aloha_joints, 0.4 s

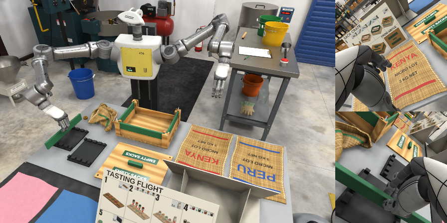R joints 79 72 -78 90 128 -54 -55, 701 -308 82, 2 4 -100, 24 97 4, 5, tips 17 39 134, 25 59 136, 6 60 135, -12 61 131. L joints 54 131 -51 125 117 -43 6, 481 526 273, 0 -1 -100, -99 16 0, 104, tips 9 10 133, 25 -112 135, 6 -113 135, -11 -113 131. Torso joints 617. Base. Camera 1584 356 918, -80 -7 -60, -11 99 2
[0.938, 2.289, -0.891, 2.186, 2.042, -0.748, 0.113, 1.00, 0.009, 0.010, 0.133, 0.025, -0.112, 0.135, 0.006, -0.113, 0.135, -0.011, -0.113, 0.131, 1.375, 1.259, -1.367, 1.571, 2.234, -0.948, -0.958, 0.05, 0.017, 0.039, 0.134, 0.025, 0.059, 0.136, 0.006, 0.060, 0.135, -0.012, 0.061, 0.131, 0.617, 0.000, 0.000, 0.000]

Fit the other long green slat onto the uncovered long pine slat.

[0.941, 2.289, -0.892, 2.183, 2.048, -0.751, 0.107, 1.00, 0.009, 0.010, 0.133, 0.025, -0.112, 0.135, 0.006, -0.113, 0.135, -0.011, -0.113, 0.131, 1.476, 1.300, -1.383, 1.629, 2.238, -0.971, -0.842, 0.00, 0.018, 0.059, 0.127, 0.023, 0.046, 0.130, 0.006, 0.055, 0.133, -0.011, 0.060, 0.131, 0.616, 0.000, 0.000, 0.000]
